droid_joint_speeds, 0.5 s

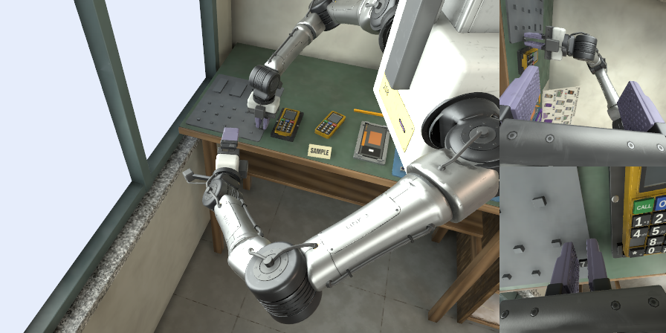R joints 25 67 -60 118 54 -74 -19, 342 -348 891, 0 -1 -100, -93 36 0, 14. L joints 67 25 -105 93 20 31 132, 445 -81 1045, -12 -99 0, 0 0 100, 94. Torso joints 468. Base. Camera 433 661 1787, -3 -67 -74, -100 4 1

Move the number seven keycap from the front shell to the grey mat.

[-0.02, -0.02, -0.01, -0.04, -0.01, 0.04, -0.02, 0.89, 0.00, 0.00, 0.00, 0.00, 0.00, 0.00, 0.00, 0.00, 0.000, 0.000, 0.000, 0.000]
